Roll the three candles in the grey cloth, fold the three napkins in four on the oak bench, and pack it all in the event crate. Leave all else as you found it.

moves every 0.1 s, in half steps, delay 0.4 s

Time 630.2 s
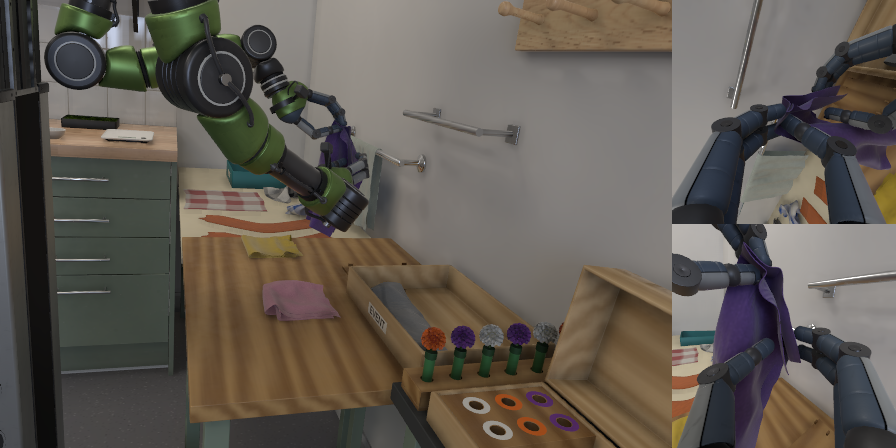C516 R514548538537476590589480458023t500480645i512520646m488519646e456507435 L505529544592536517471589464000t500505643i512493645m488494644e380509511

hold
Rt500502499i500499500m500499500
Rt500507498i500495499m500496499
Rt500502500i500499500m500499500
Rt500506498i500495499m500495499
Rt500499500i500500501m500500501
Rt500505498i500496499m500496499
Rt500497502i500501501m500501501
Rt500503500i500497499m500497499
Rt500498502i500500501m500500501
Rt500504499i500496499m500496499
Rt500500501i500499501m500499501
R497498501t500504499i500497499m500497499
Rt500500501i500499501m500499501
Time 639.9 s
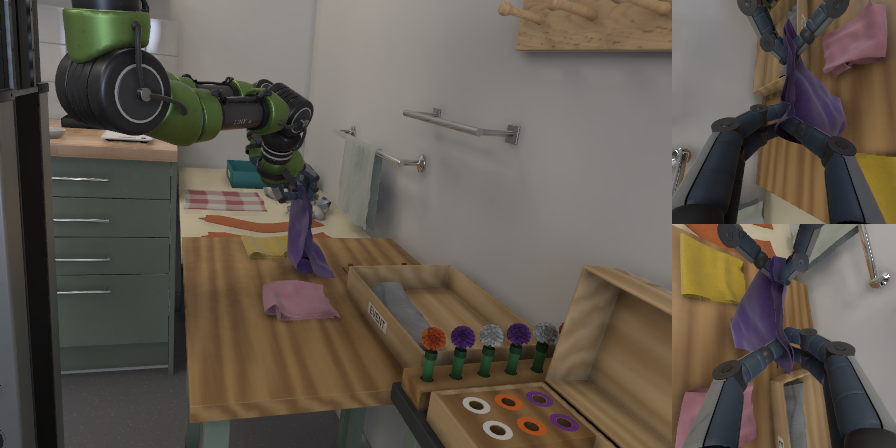C516 R489566525539561569573434517000t500495643i512507646m488507645e433513417 L484565547570555454433573485000t500505643i512493645m488494645e399512513

R457538488497500519500 L458538489496500520500
R458538489495500518500 L458538489496500520500
R460538490495500518500 L460540490496500520500
R461540488495498518500 L459540492496500520500
R461540488497498519500 L459540492495500522500
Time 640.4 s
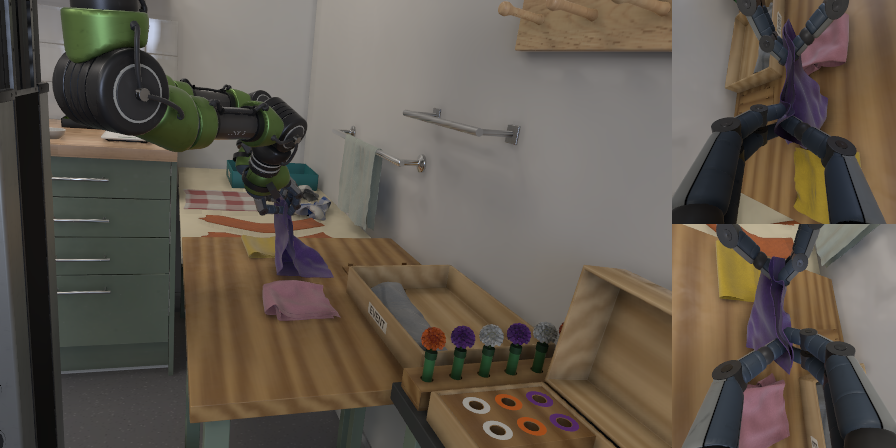C516 R480574523530568567582446518000t500495643i512507646m488507645e432513417 L475574545561563452423561483000t500505642i512493645m488494645e398512512

R461540488497500519500 L460540490495500522500
R460540490497500519500 L462540491496500520500
R458540489495500518500 L460538490497500519500
R458538489495500518500 L460538490497500519500
R458538489495500518500 L458538489497500519500
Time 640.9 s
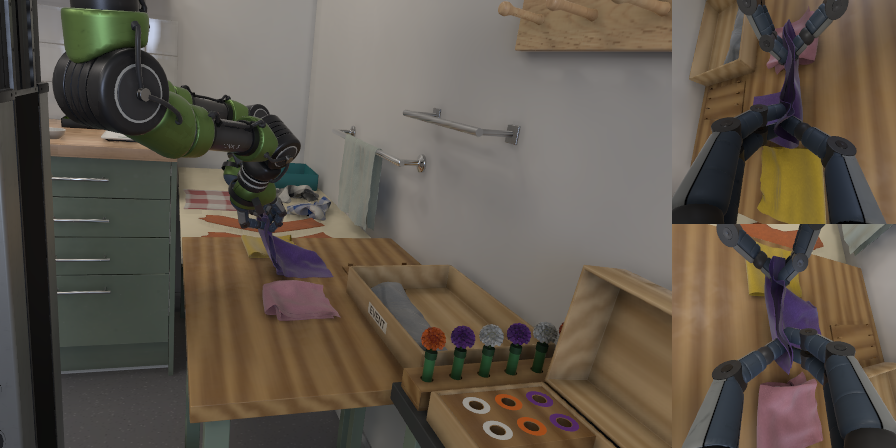C516 R471584521520574565589458520000t500495643i512507646m488507645e432513417 L466583543550570449414547481000t500505642i512493645m488494645e398512513

R458538489498500517500 L458538489498500517500
R458538489498500517500 L457538491496500516500
R459538487497500514500 L457538491497500514500
R461532488498500512500 L460534490498500512500
R463528489497500510500 L464528492499500511500
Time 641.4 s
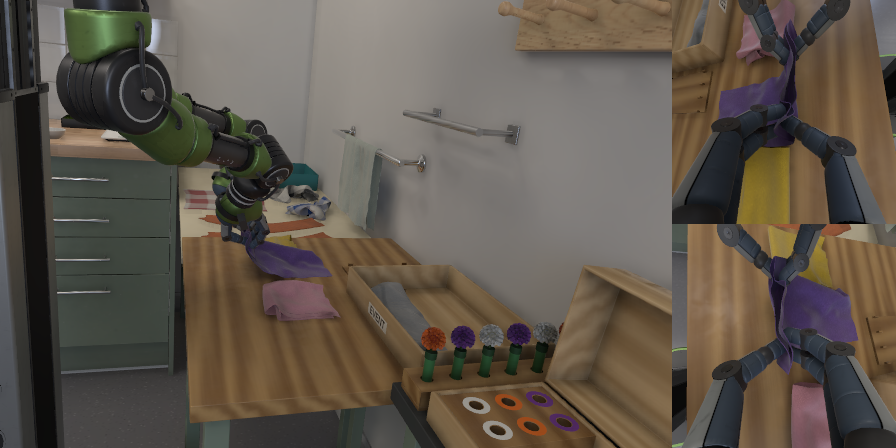C516 R462593519510578562593471521000t500495643i512507646m488507645e433513418 L458592541540575447408534479000t500505642i512493645m488494645e399512513

R469520490 L470520493
R477516492500498504500 L478514495500500504500
R487508495 L487508495
hold
R496500498499500502500
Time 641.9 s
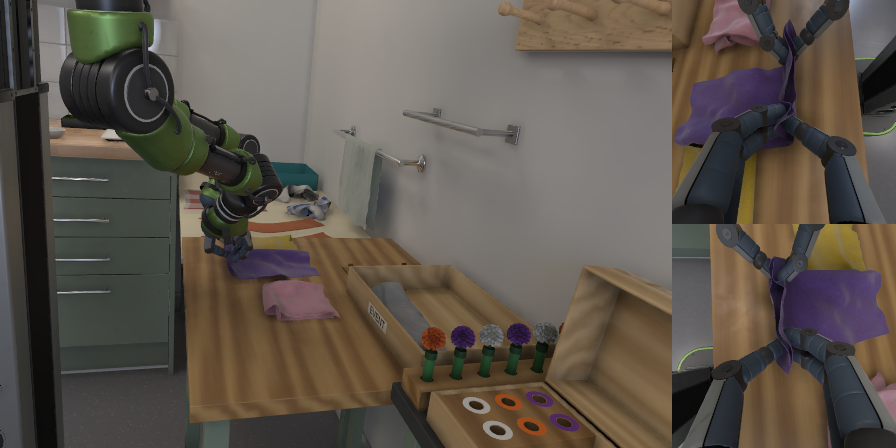C516 R454600517502580561596481521000t500495643i512507646m488507645e433513419 L449600539532577445405524478000t500505642i512493645m488494645e400512514

L498498499
hold
R501496498
R503492499501500498500 L500492500
R504484500500500496500 L502486501501500498500
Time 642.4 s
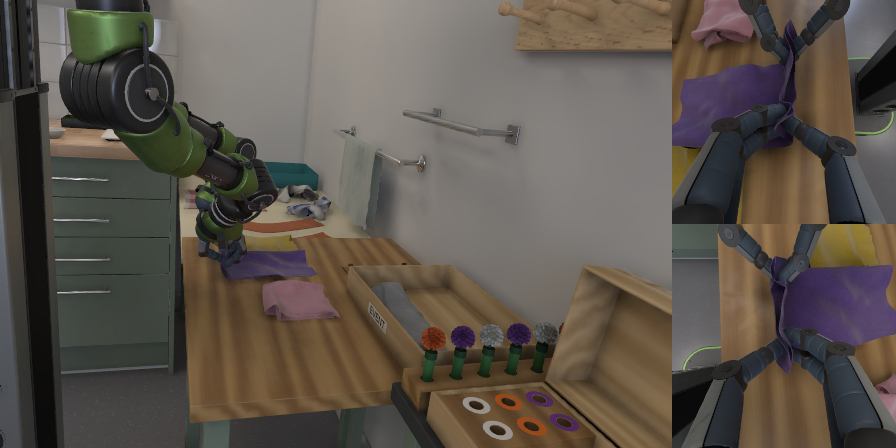C516 R452602516500580560596483522000t500495643i512507646m488507645e433513419 L447602539531578445405523478000t500505642i512493645m488494645e400512513

R508476502501500494500 L507476504501500494500
R512468504502500492500 L511468506503500490500
R520462506503500490500 L517462507504500488500
R526458507503500490500 L523458508504500488500
R534458509503500490500 L531460510504500488500
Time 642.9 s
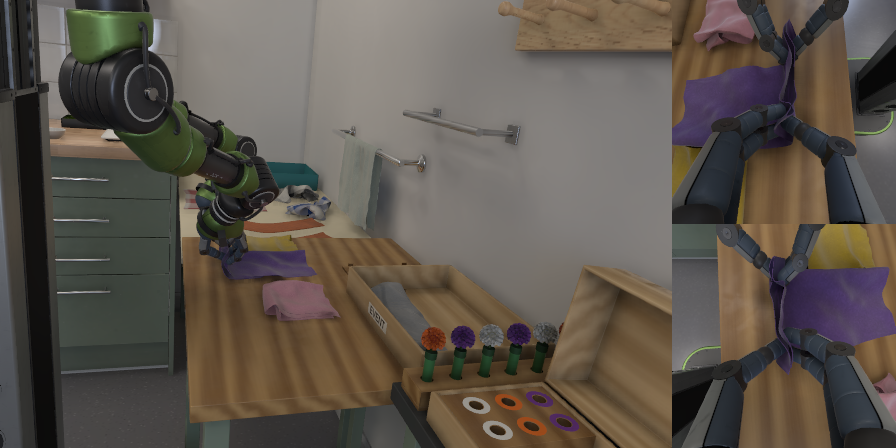C516 R452600517501580560596482522000t500495643i512507646m488507645e433513419 L447600539532578446405524479000t500505642i512493645m488494645e400512513

R539462512503500490500 L538464514505500487500
R544470515502500492500 L543470514506500489500
R546476516501500494500 L546476516506498489500
R551482516 L546482516
R551488516500500496500 L547488518503498495500
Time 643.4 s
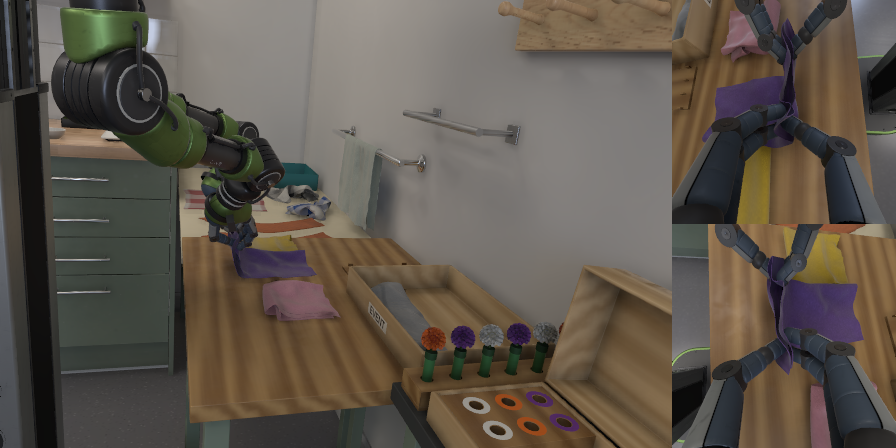C516 R459591519507578562594474522000t500495643i512507646m488507645e432513417 L453591541539576448408533480000t500505642i512493645m488494645e398512511

R551496516 L547494518
R551502516 L548502517502500501500
R550510518 L548510517499500506500
R548516517 L545516517500500509500
R546522516 L543522516499500511500
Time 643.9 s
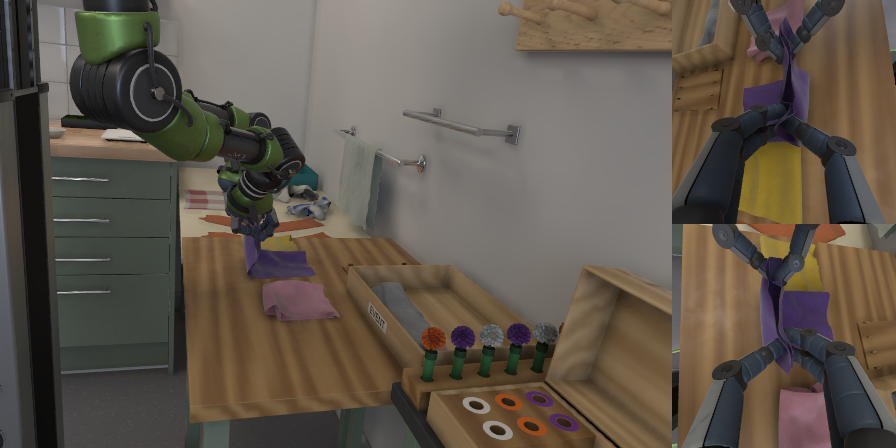C516 R469588523510577562593471521000t500495643i512507646m488507645e435512422 L463588545543576450410538480000t500505642i512493645m488494645e400512514

R544526515 L542526516499500511500
R541530513 L538530514498500512500
R539534512 L536534513498500512500
R536536510 L535536512498500512500
R534538509 L533538511497500510500
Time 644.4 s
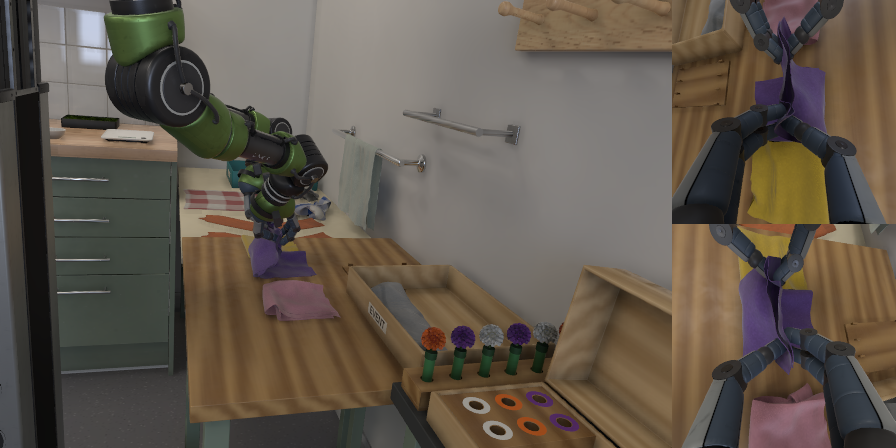C516 R480591527510577563593471522000t500495643i512507646m488507645e442511430 L473591549539577450408533480000t500505642i512493645m488494645e408513523

R530538507 L528536511497500510500
R527534505 L523534508498498508500
R519526503 L518526505
R512518502 L511518501501500503500
R505510498 L504510500
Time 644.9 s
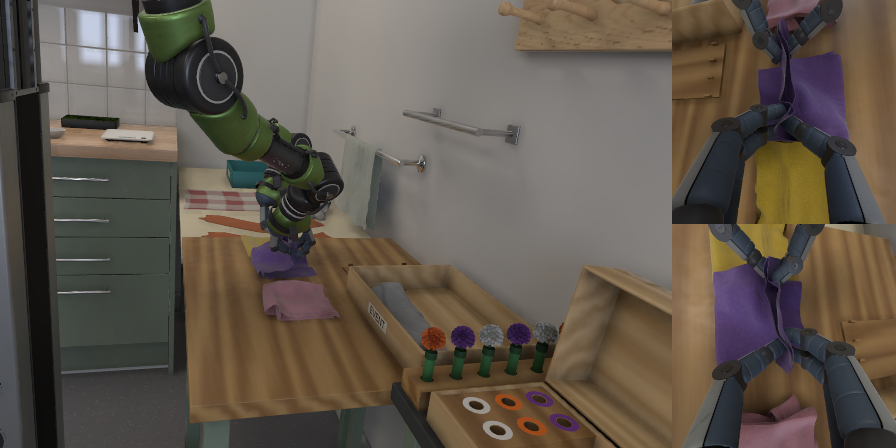C516 R488599530510577563593471521000t500495643i512507646m488507645e451506440 L481599551532579448405524479000t500505642i512493645m488494645e421511534

hold
hold
hold
hold
hold
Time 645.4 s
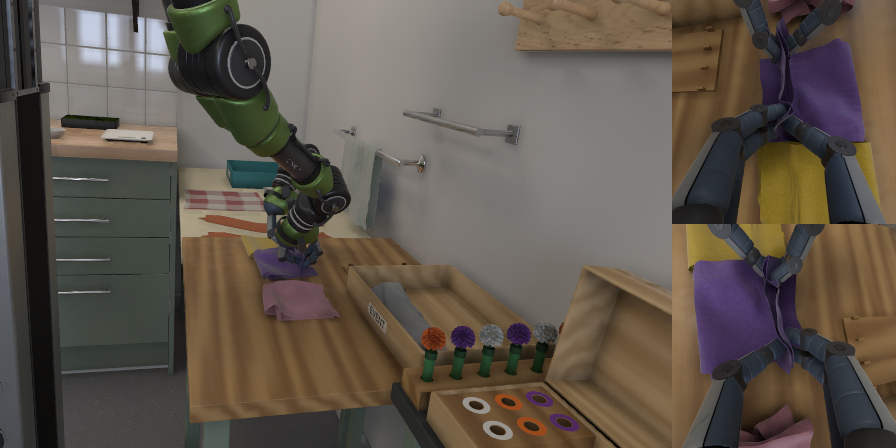C516 R492605531510577563593470521000t500495643i512507646m488507645e460501448 L485605553529580447405521479000t500505642i512493645m488494645e429508540

L500498500
R499498497t500510495m500491496 Lt500491496i500508497m500507497
Rt500503499i500496498m500496499 L500498500t500497499i500503499m500503499
R501498498t500494502i500504500m500504501 L501498498t500506502i500496501m500495501
R503498499t500491502i500506501m500506501 L503498499t500509503i500494502m500493502
R507498499t500488502i500509501m500510501 L506498501t500513503i500491502m500490502
R511498501502502496500t500492501i500506501m500507501 L511498501501500498500t500508501i500494501m500493501
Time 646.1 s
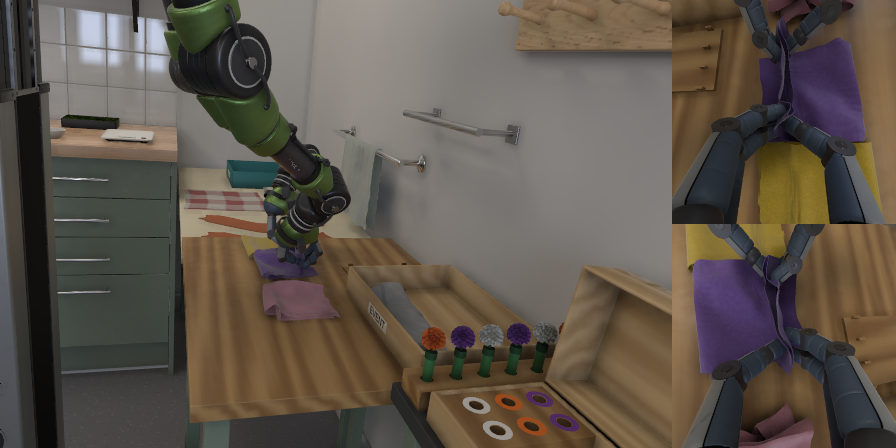C516 R492605531510578562593470521000t500495643i512507646m488507645e460501449 L485605553529580447405521479000t500505643i512493645m488494645e430508540

R514496503502502492500t500494501i500505501m500506501 L514498503502500496500t500506500i500495500m500495500
R516496504504502488500i500503500m500503500 L517498502504498493500
R518496505504500488500t500497500i500504500m500503500 L519496503505498491500t500503500i500496500m500497500
R520494504503500486500 L520492504505498491500
R520486504503500486500t500498500m500502500 L520486504506500489500t500502500m500498500
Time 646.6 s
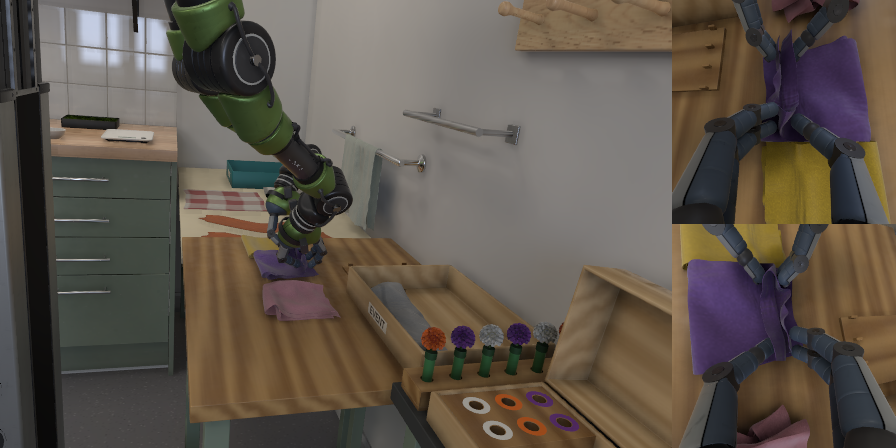C516 R494605531511577563593470521015t500483645i512515647m488515647e461500450 L486605553530580448405521479015t500517645i512485647m488485647e431507541

R519478503500500487500 L519478503507500488500
R514468503500502487500t500499500i500501500m500502500 L513468500509498487500t500501500i500499500m500498500
R507458499500502487500t500499500i500501500 L507458499511496488500t500501500i500499500
R491450495500502487500t500498500i500502500m500502500 L494454494514496487500t500503500i500497500m500497500
R471444487501502489500 L478452490516496488500t500502500
